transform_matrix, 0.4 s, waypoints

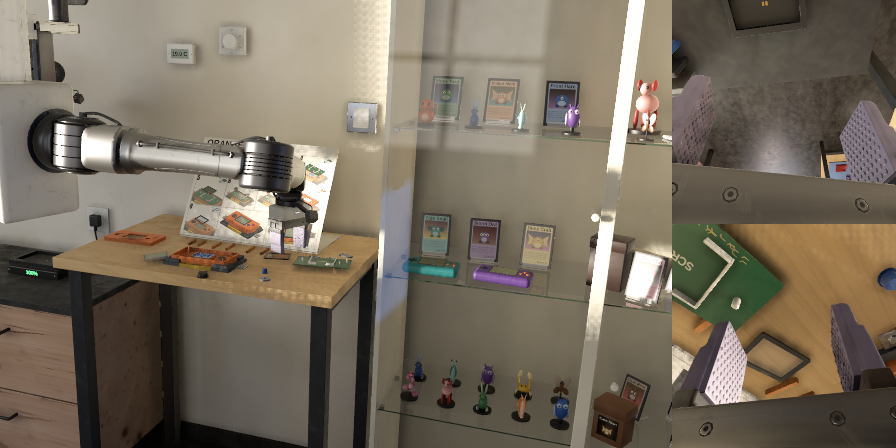R 493 -400 55, 0 0 -100, -99 15 0, 63. L 412 443 262, 0 0 -100, 0 -100 0, 94. Base. Camera -774 -1432 527, 79 56 -25, 58 -81 3
right matrix: -0.145 -0.989 -0.002 0.493 -0.989 0.145 0.002 -0.400 -0.001 0.003 -1.000 0.055; gripper: 0.063
left matrix: 1.000 0.001 0.000 0.412 0.001 -1.000 0.000 0.443 0.000 0.000 -1.000 0.262; gripper: 0.094
base: 0.000 0.000 0.000

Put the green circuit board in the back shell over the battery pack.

right matrix: 0.414 -0.910 0.001 0.546 -0.910 -0.414 -0.006 -0.463 0.006 0.001 -1.000 0.049
